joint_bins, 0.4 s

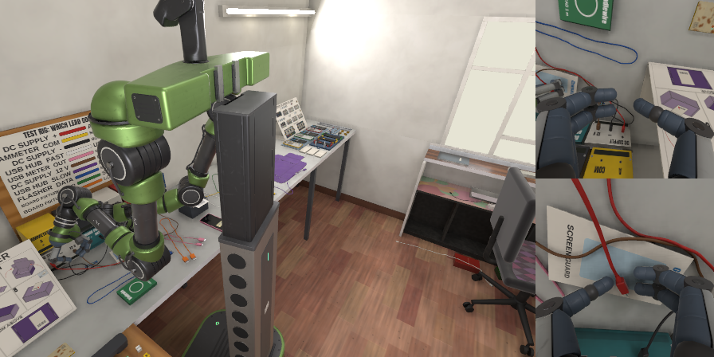R joints -33 18 66 -33 -103 -59, 497 -19 814, 3 4 -100, -1 100 4, 25, tips 0 -23 131, 12 19 131, -12 19 130. L joints -11 3 113 -43 -110 -108, 472 221 981, 0 0 -100, 19 98 0, 20, tips 0 19 129, 12 -18 130, -12 -18 130. Torso joints 717. Base. Camera -409 699 1757, 28 -82 -50, -94 -33 2

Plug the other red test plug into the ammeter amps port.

128 77 226 119 108 123 44 128 131 126 128 128 128 128 128 128 108 135 106 129 122 160 42 128 128 128 128 128 128 128 128 128 128 128 128 128
